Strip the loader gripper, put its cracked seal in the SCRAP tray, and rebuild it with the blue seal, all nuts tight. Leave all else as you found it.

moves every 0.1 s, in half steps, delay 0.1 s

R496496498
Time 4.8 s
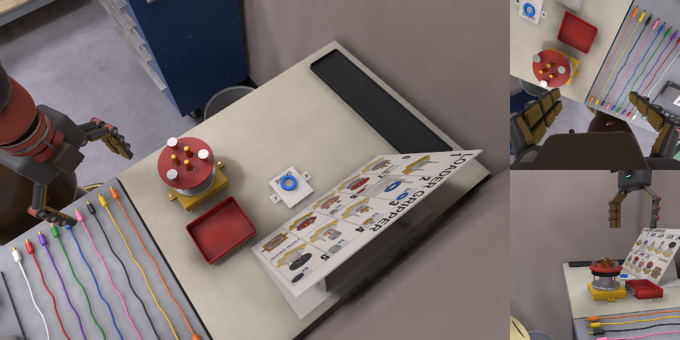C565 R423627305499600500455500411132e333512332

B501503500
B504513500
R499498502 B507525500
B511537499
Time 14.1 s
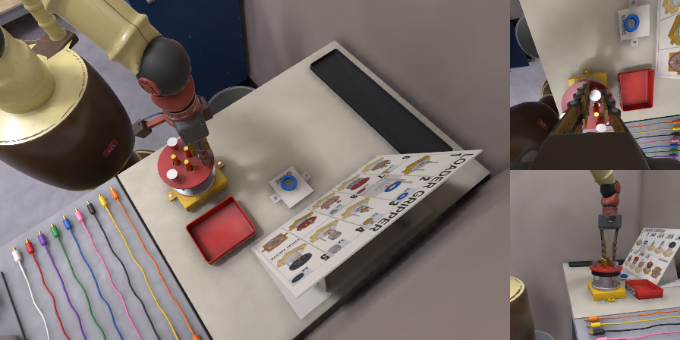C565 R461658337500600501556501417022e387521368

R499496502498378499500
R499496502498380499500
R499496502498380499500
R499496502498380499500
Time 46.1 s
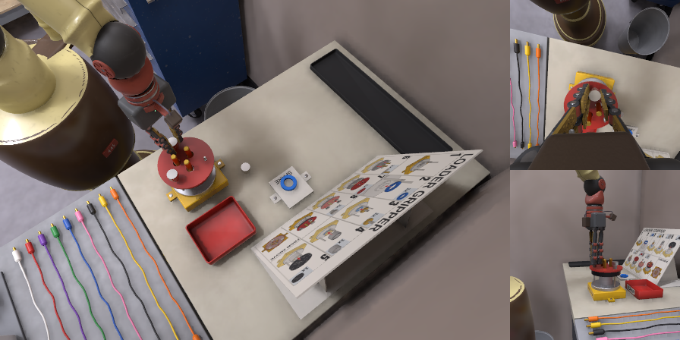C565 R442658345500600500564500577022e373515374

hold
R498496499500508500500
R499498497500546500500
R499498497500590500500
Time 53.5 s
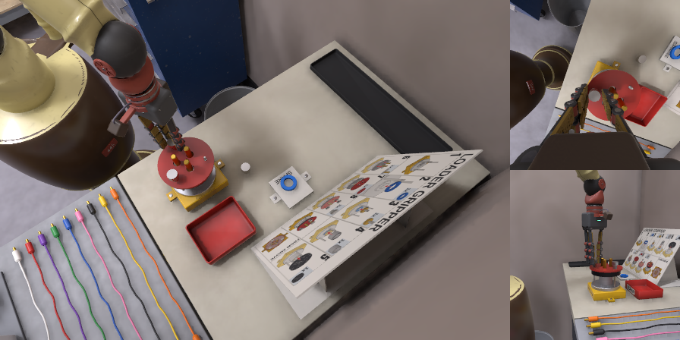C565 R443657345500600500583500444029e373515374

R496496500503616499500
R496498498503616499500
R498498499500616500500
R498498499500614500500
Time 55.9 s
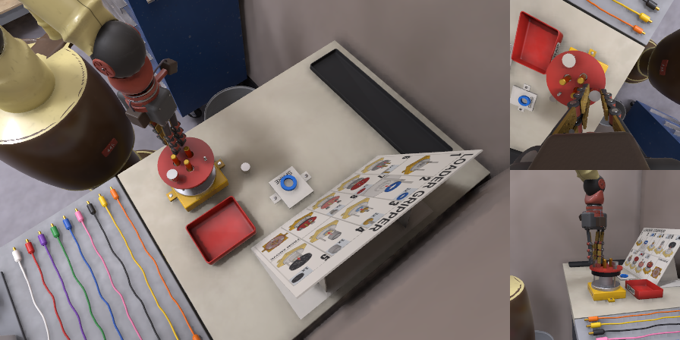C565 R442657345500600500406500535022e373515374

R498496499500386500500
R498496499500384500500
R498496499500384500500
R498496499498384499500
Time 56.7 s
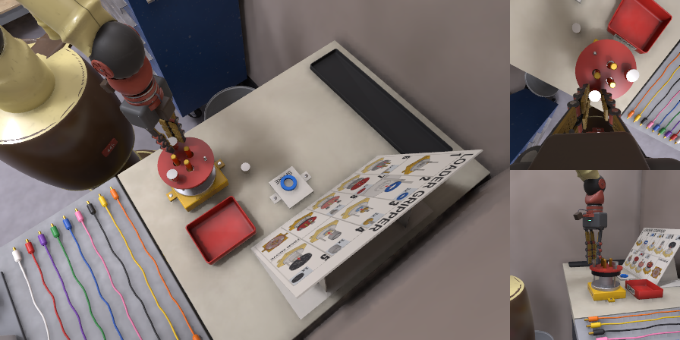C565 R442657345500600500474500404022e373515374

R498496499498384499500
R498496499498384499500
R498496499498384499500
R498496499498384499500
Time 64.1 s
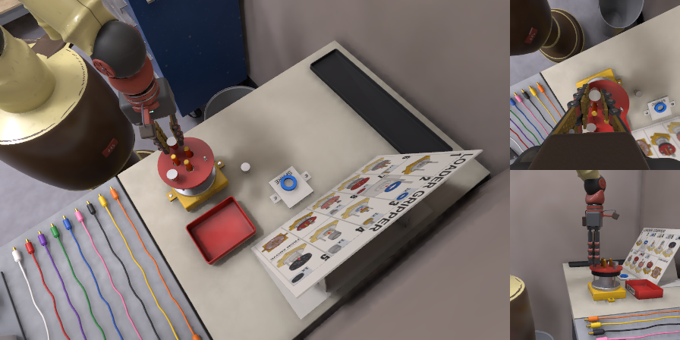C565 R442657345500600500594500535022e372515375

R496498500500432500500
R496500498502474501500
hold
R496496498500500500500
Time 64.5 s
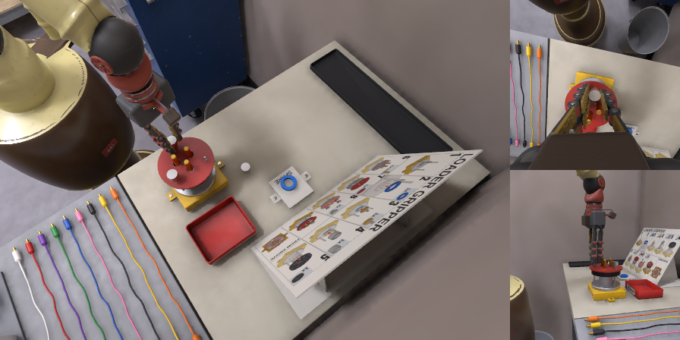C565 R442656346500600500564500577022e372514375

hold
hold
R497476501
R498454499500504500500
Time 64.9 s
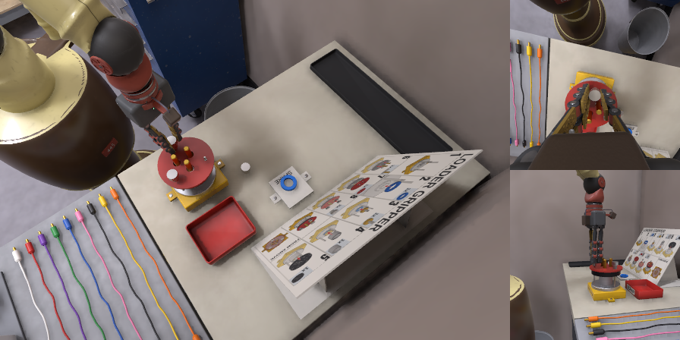C565 R442656345500600500564500577022e372514375

R502446501500524500500
R507454503502548501500
R525470507502568501500
R543486512500580500500
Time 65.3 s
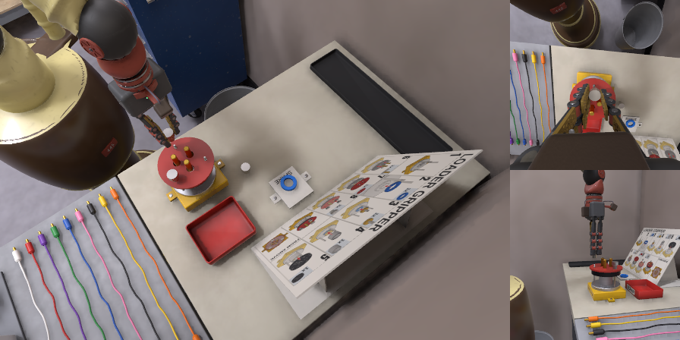C565 R443647346500600500576500565022e368512377

R556506518500592500500
R561520520501604498500
R560530522502610496500
R558532521502612496500
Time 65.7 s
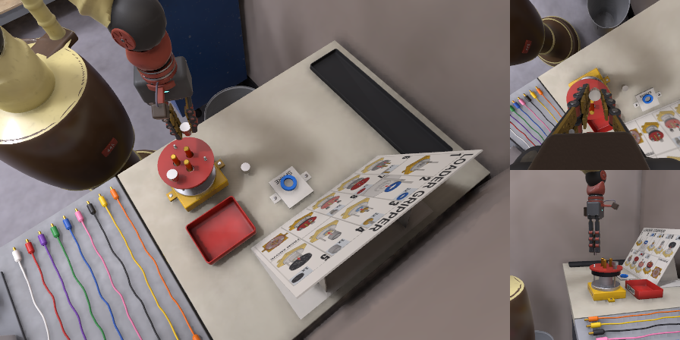C565 R454648349499600500600501505022e376515376

R557534520501612498500
R557536518501612498500
R554542517501612498500
R550546515500612496500
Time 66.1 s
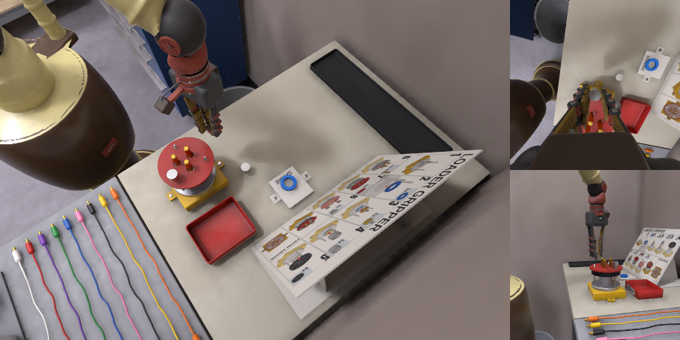C565 R467656353499600500573501432022e389521375

R542554514500612496500
R532560512501612498500
R523566508501612498500
R515566505501610498500
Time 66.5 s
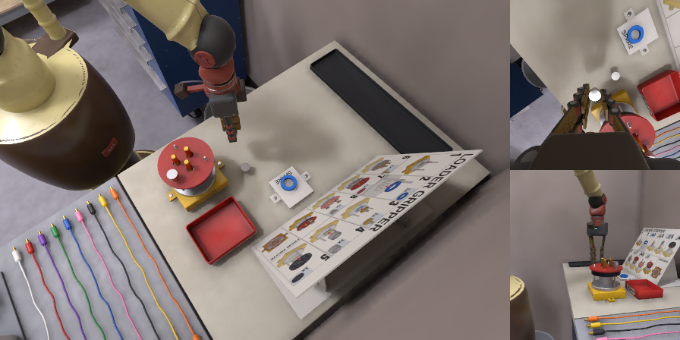C565 R477668357499600500501500400022e400528374

R507560503502596496500
R500550500502576496500
R496536498499544497500
R496526498
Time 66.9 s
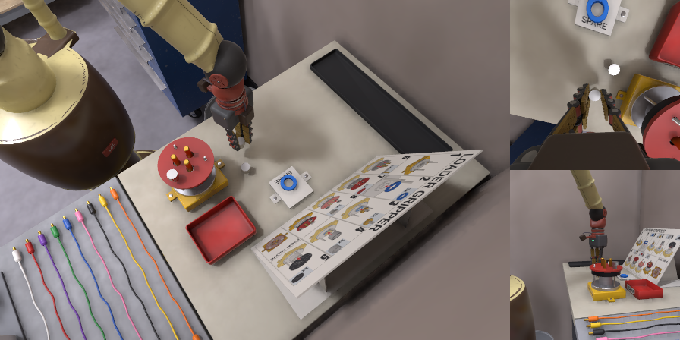C565 R480681357500600500437500422022e408536373

R497522501
R498518499
R498510499
hold
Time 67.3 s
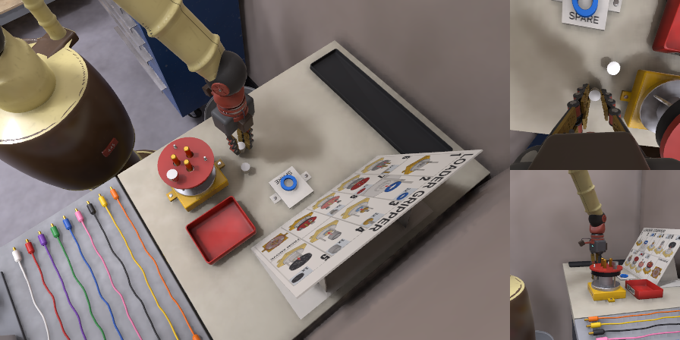C565 R479687357500600500432500427022e411539373

hold
R496502498500500500510
hold
hold
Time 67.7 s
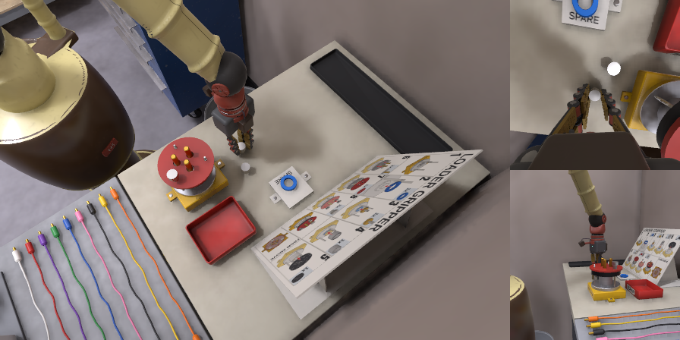C565 R480687357500600500432500427022e411539373

hold
hold
R496494500
hold
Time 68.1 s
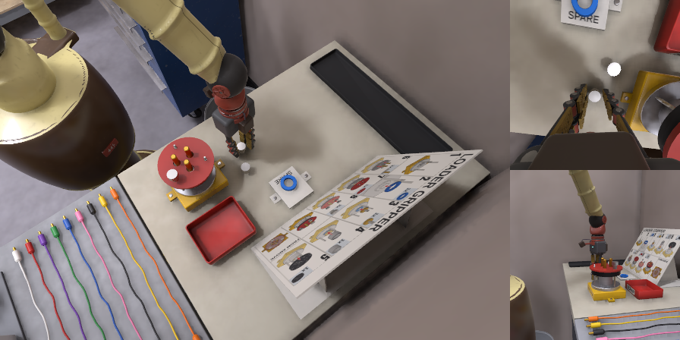C565 R480688357500600500432500427032e411539373

hold
hold
R498474499
R496450498500504500497
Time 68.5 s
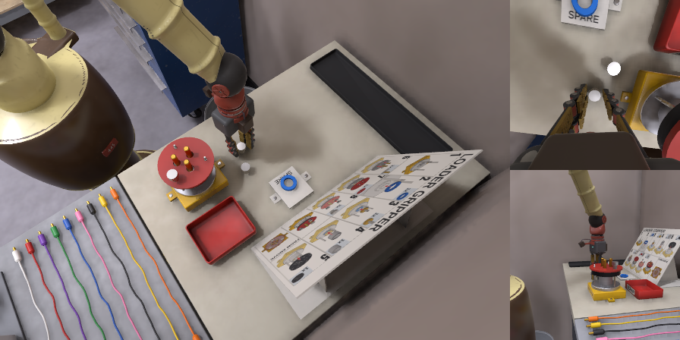C565 R479687357500600500432500427032e411539373

R496432498501528498500
R496426500503558499500
R498412499502584501500
R497402497502598501500
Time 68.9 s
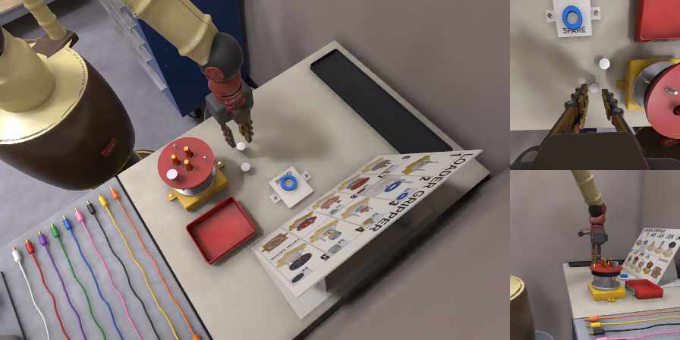C565 R479673357501600500415501448029e405533374

R489402491500600500500
R477410482502594501500
R463428469502590501500
R452446455502588501500
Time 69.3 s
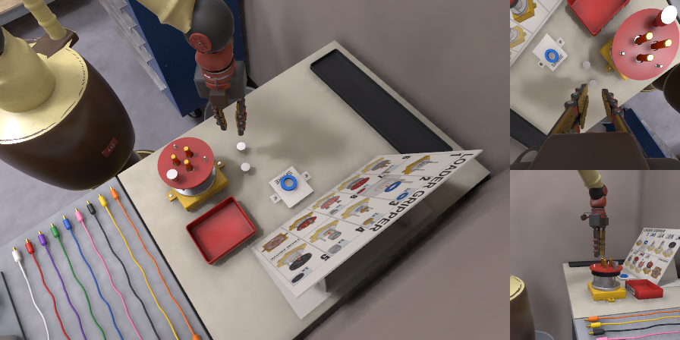C565 R477655355501600500401501515029e395524375

R438466442502592501500
R431478433500600500500
R424490430499606502500
R420494428499606502500
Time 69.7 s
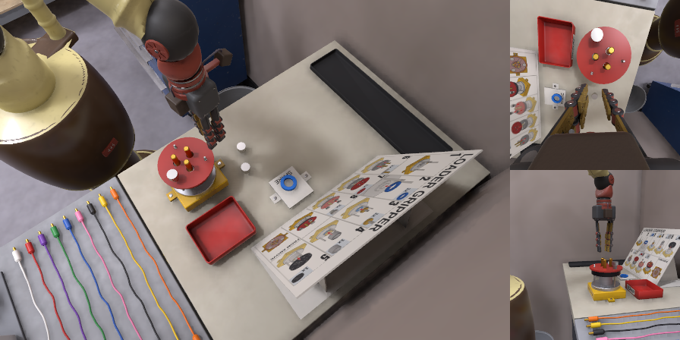C565 R464648343501600500434501575029e384518373

R420496428502604501500
R425496431500600500500
R440496443499582502500
R455498459499560502500
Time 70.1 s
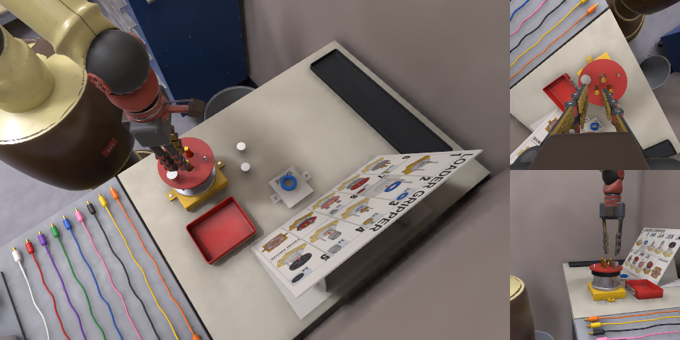C565 R449648329500600501501499600029e375515369

R477498477497532501500
R491498492497512501500
hold
hold
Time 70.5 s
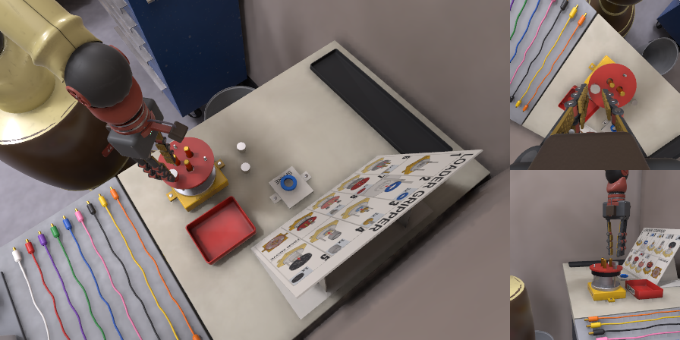C565 R444648325500600500522500598029e373515368

hold
hold
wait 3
R498516499
R499534502
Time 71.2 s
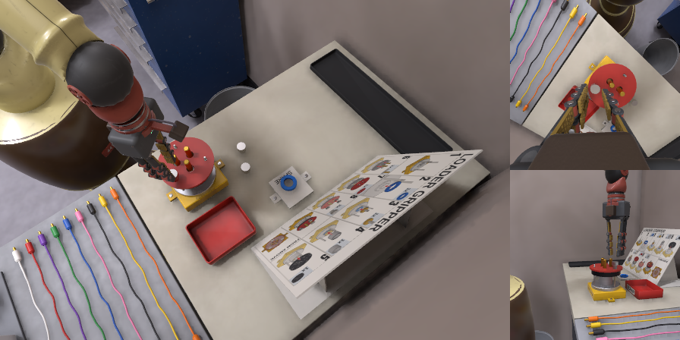C565 R444648325500600500522500598029e373515368

R497538501
R498526499
R498520499
R497518501
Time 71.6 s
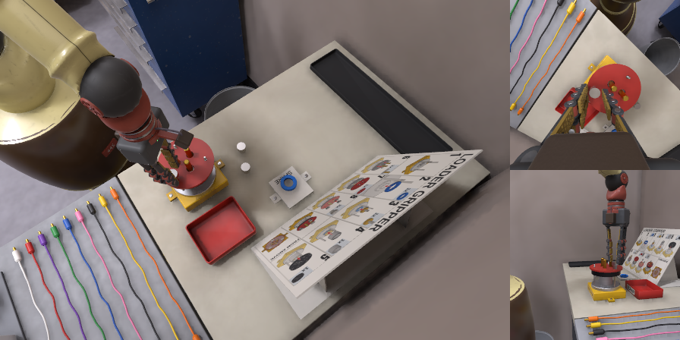C565 R445655325499600500522500598029e376517366

R497510501
hold
hold
R496498498500500500471
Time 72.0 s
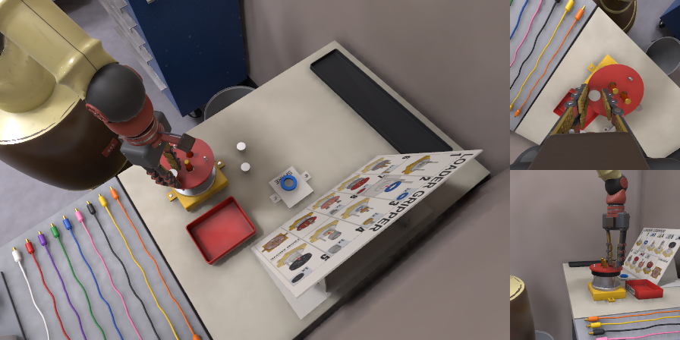C565 R445658325500600500522500598029e378518365

hold
hold
hold
R497496501
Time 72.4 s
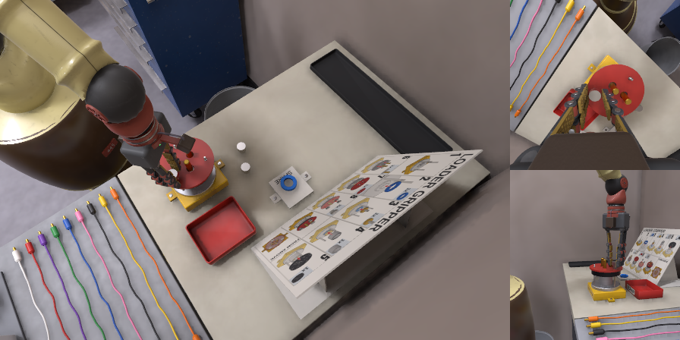C565 R445658325499600500522500598027e378518365

hold
hold
hold
hold
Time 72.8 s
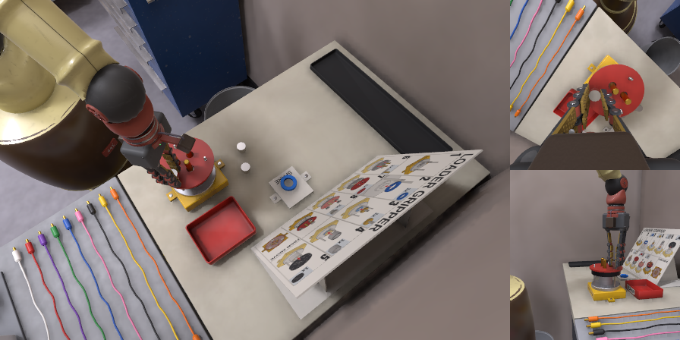C565 R445658325499600500521500598022e378518365

hold
hold
hold
R498496499500452500500
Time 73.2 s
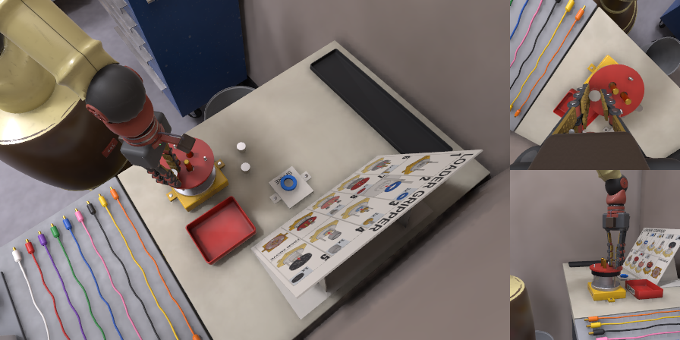C565 R445658325499600500521500598022e378518365

R498496499500404500500
R498496499500380500500
R498496499500380500500
R498496499500380500500
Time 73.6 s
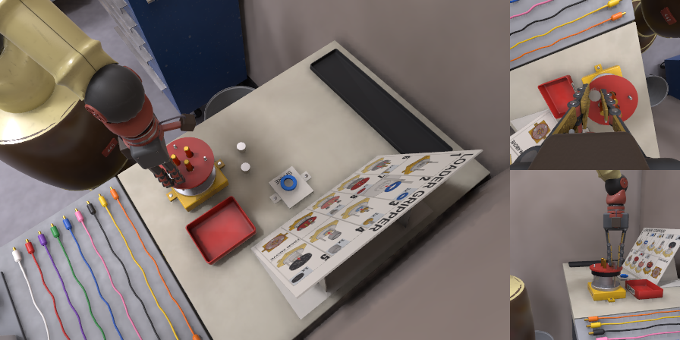C565 R445658325500600500457500590022e378518365

R498496499499378502500
R498496499499378502500
R498496499500380500500
R498496499500380500500
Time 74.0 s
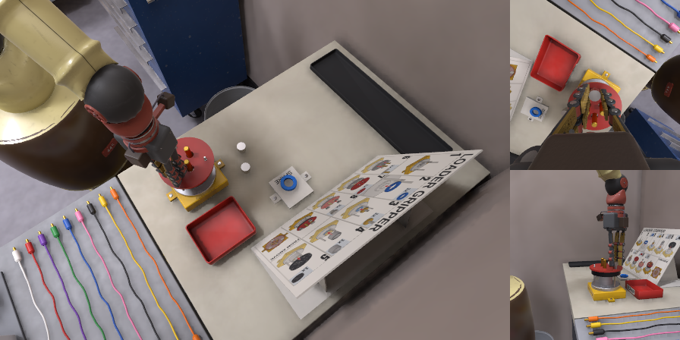C565 R445658325500600500403500525022e378518365

R498496499498378499500
R498496499498378499500
R498496499497380501500
R498496499497380501500
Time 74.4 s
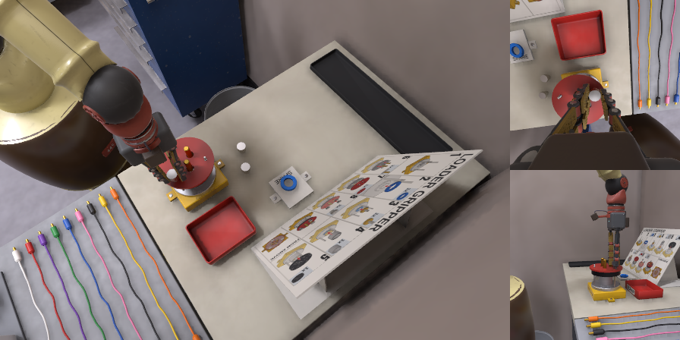C565 R444658325500600500418500442022e378518365

R500496500497380501500
R500496500499378502500
R500496500497378501500
R500496500498380499500
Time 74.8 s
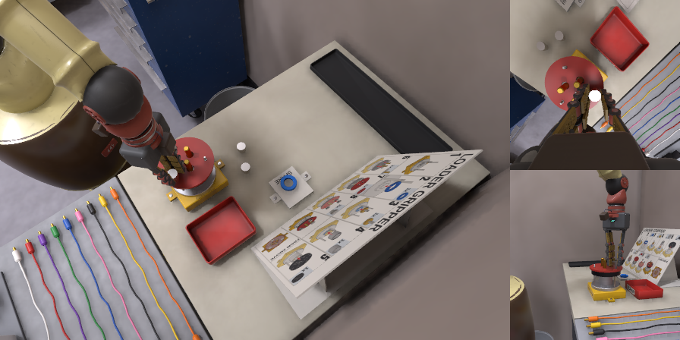C565 R444658325500600501492501400022e378518365

R500496500498380499500
R500496500498378499500
R499496502498378499500
R499496502498380499500
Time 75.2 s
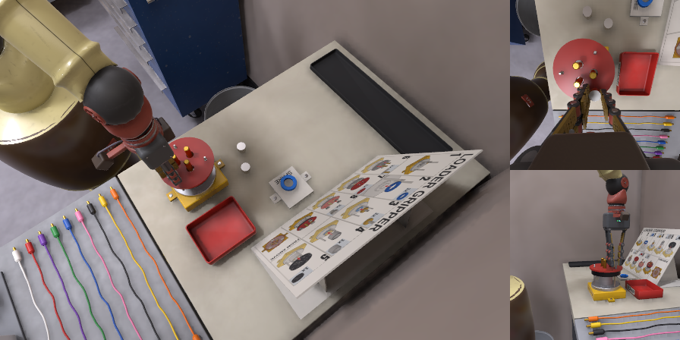C565 R445658325500600501571501430022e378518365

R497496501498380499500
R497496501498378499500
R497496501498378499500
R497496501498380499500
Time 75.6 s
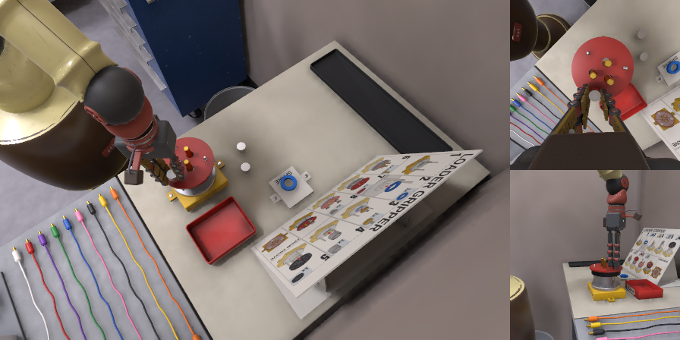C565 R445658325500600501600500509022e378518365

R497496501498388499500
R497496501498428499500
R497496501498472499500
hold
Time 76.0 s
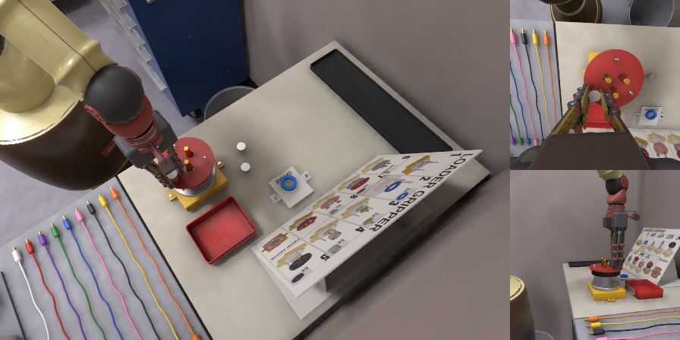C565 R445658325500600500574500567022e378518365

hold
R498496499500500500510
R498496499500500500507
hold
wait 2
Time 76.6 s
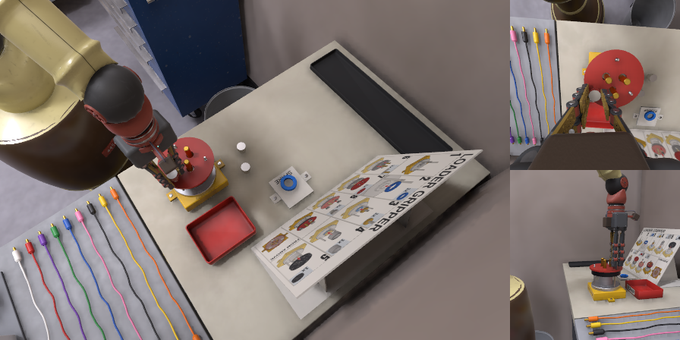C565 R445658325500600500574500567028e378518365

hold
R496496500500524500500
R496496500500568500500
R498498499501602498500
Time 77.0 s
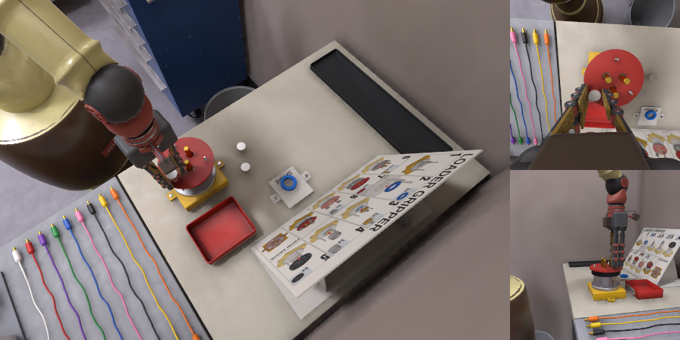C565 R445658325500600500578500563029e378518365

R498498499501614498500
R498498499500616500500
R497496501500616500500
R497496501501616498500
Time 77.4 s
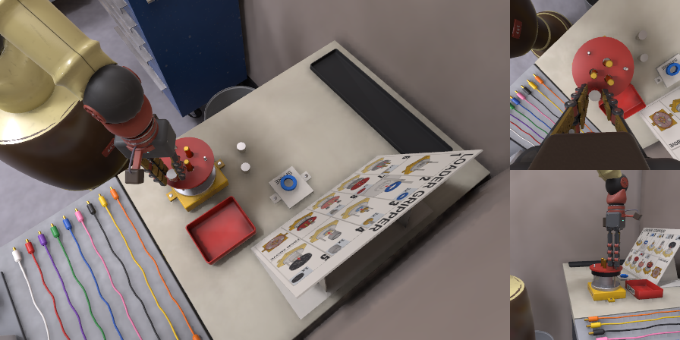C565 R445658325500600500600500490029e378518365

R496496500501616498500
R496498498501616498500
R498498499500616500500
R498498499502616501500
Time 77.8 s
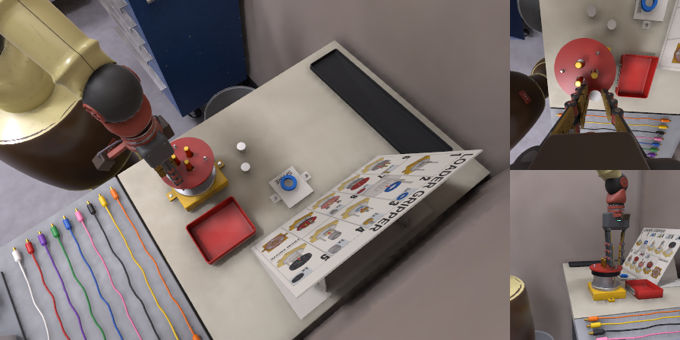C565 R445658325500600500559500420029e377518365

R498496499501616498500
R498496499501616498500
R496496500501616498500
R496498500501616498500
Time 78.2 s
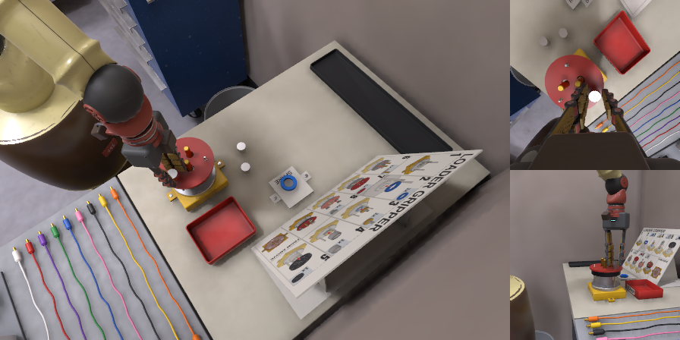C565 R445658325500600500480500402029e377518365

R498498499500616500500
R498498499502616501500
R498496499503616499500
R497496501501616498500
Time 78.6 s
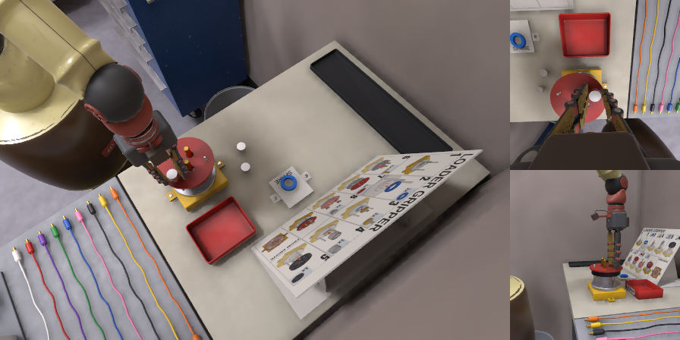C565 R445658325500600500414500449029e378518365

R497496501501614498500
R497498501501614498500
R496498498500616500500
R496498498500592500471
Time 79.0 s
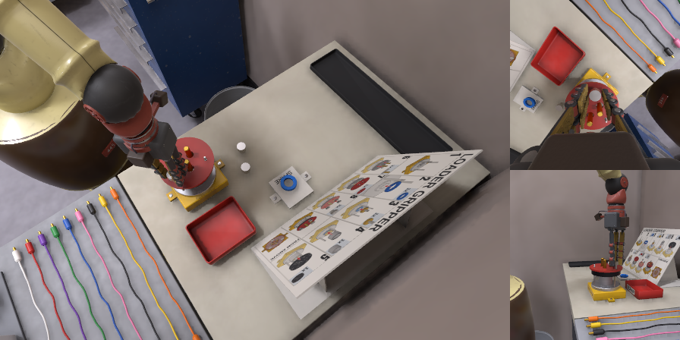C565 R445658325500600500404500530029e377518365

R498496499500546500500
hold
hold
hold
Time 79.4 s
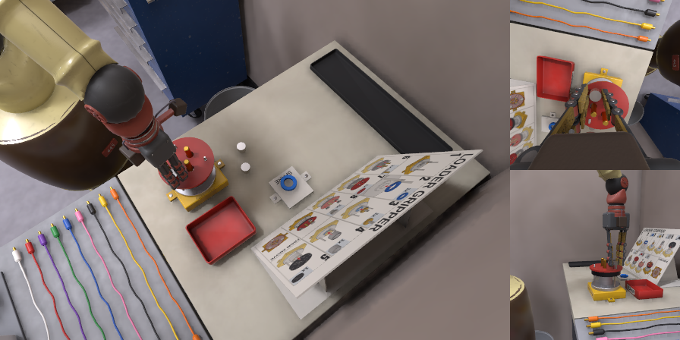C565 R445658325500600500425500566026e378518365

hold
hold
hold
hold
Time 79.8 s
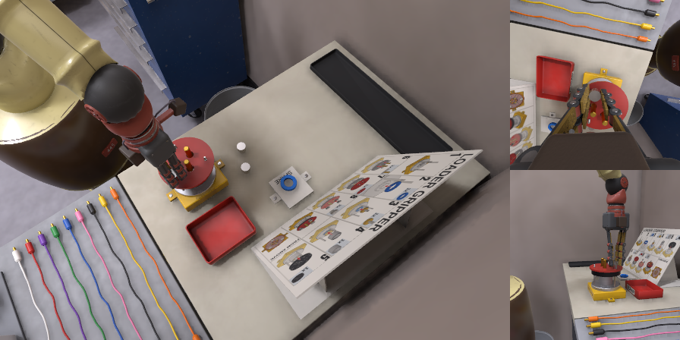C565 R444658325499600500424499565022e378518365

hold
R498496499499476497500
R498496499498432499500
R498496499500398500500
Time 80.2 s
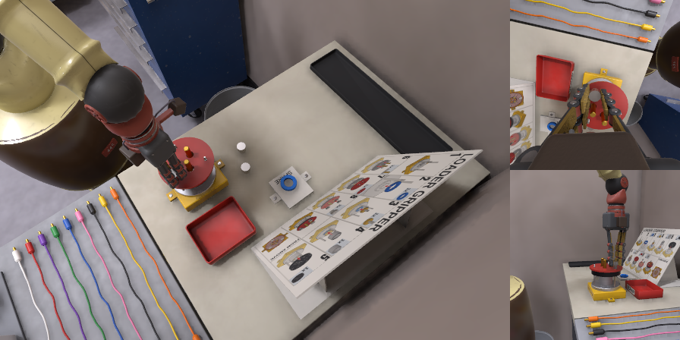C565 R444658325499600500421500561022e378518365

R498496499500386500500
R498496499500384500500
R498496499500384500500
R498496499500384500500
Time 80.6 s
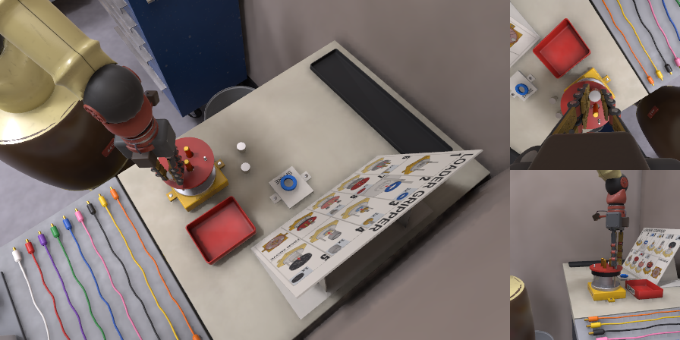C565 R444658325500600500401500488022e378518365

R498496499500384500500
R497496501498384499500
R497496501497384501500
R497496501497384501500
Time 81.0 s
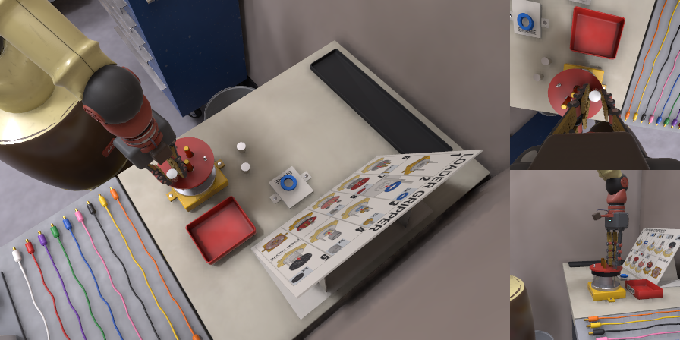C565 R445658325500600500442500418022e377518365

R498496499499384502500
R498496499497384501500
R498496499497384501500
R496496498497384501500
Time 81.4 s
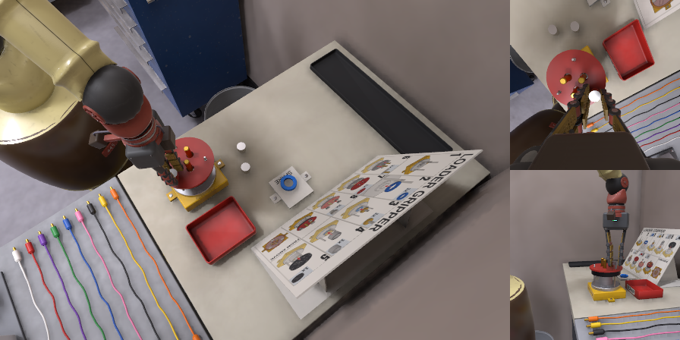C565 R445658325500600501522501402022e377518365

R496496498497384501500
R496496498498384499500
R496496498498384499500
R496496498498384499500
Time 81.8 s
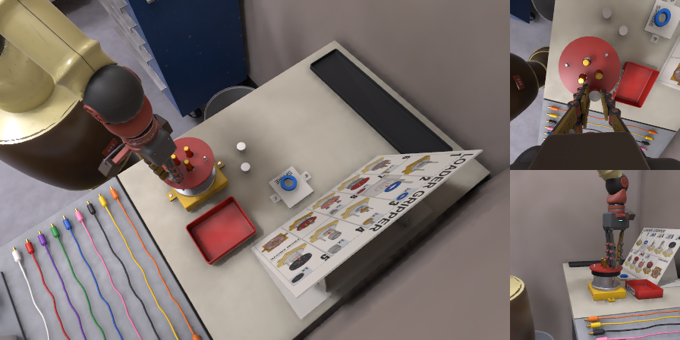C565 R445658325500600501587500451022e378518365

R496496498498384499500
R496496498498384499500
R498496499498384499500
R498496499498410499500
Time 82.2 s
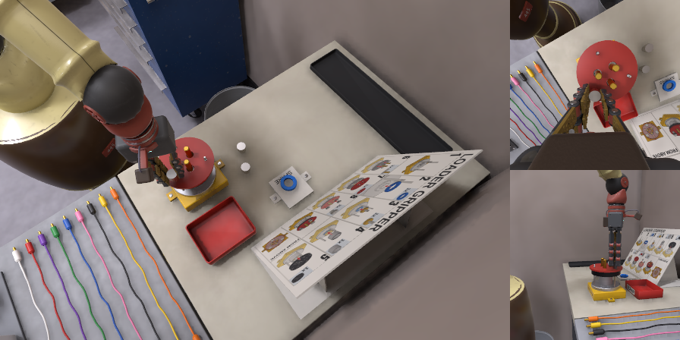C565 R445658325500600501595500532022e378518365

R498496499498454499500
R499496497498486499500
hold
hold
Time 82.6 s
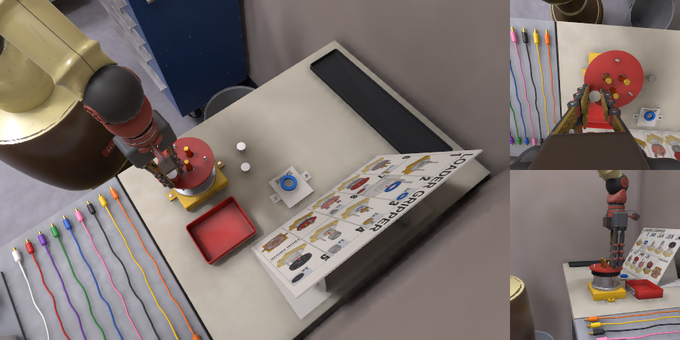C565 R445658325500600501574500567022e378518365

R499496497498502499510
R499496497498502499507
hold
R498496499498500499500
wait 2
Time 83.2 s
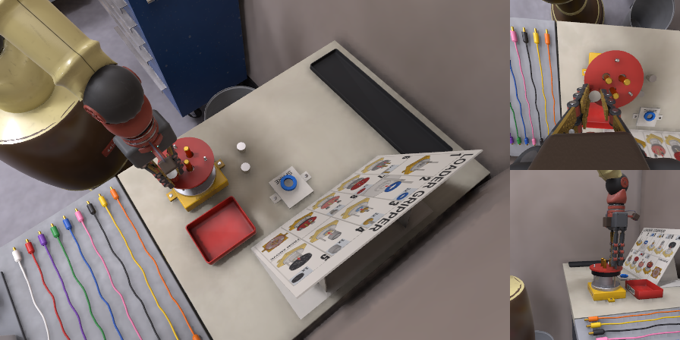C565 R445658325500600501574500567025e378518365

R496498500
hold
R496498498500526500500
R498498499500570500500
